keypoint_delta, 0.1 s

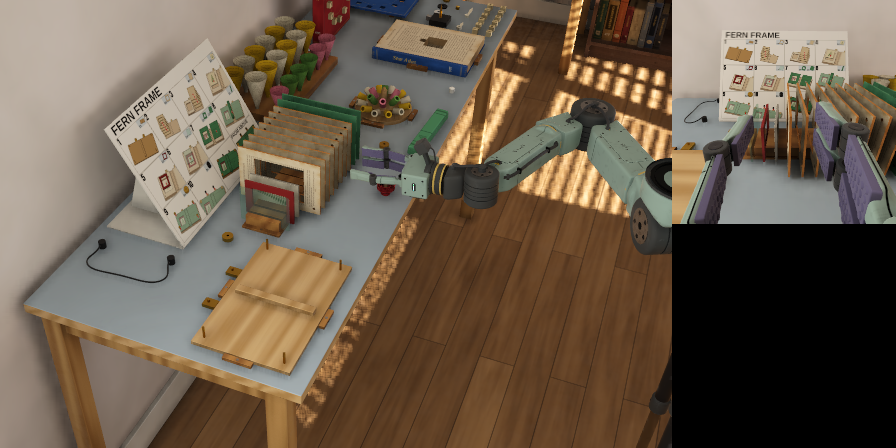R 74 1045 1468, -92 8 38, 38 0 92, 56. Base. Camera 1220, 1 63 77, 100 -1 0

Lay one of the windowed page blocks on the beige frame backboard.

R487518508513494532486494467 B500500500
